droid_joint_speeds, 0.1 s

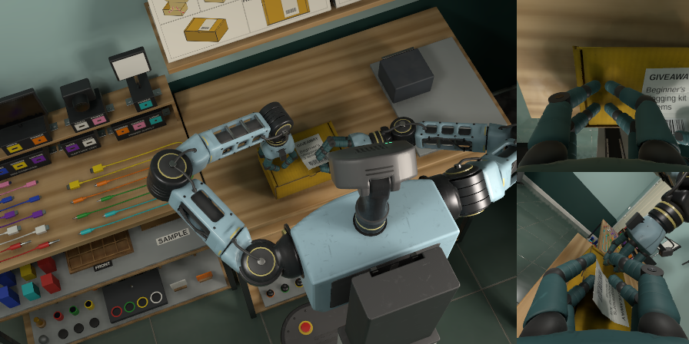R joints 37 66 -69 124 -28 27 127, 359 -22 939, 8 99 -14, 73 4 69, 17, tips 18 -16 131, 19 16 131, -19 16 131, -19 -16 131. L joints 107 32 -112 112 -84 73 -12, 419 81 909, 5 0 -100, 2 -100 0, 5, tips 19 10 131, 19 -11 131, -19 -11 131, -19 10 131. Torso joints 661. Base. Camera -432 305 2504, 46 -9 -88, -33 -94 -8

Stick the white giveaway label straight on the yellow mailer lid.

[-0.03, 0.01, 0.03, 0.02, 0.00, -0.02, -0.12, 0.85, 0.000, 0.000, 0.000, 0.000, 0.000, 0.000, 0.000, 0.000, 0.000, 0.000, 0.000, 0.000, 0.00, 0.00, 0.00, -0.01, 0.00, 0.00, 0.00, 0.96, 0.000, 0.000, 0.000, 0.000, 0.000, 0.000, 0.000, 0.000, 0.000, 0.000, 0.000, 0.000, 0.000, 0.000, 0.000, 0.00]
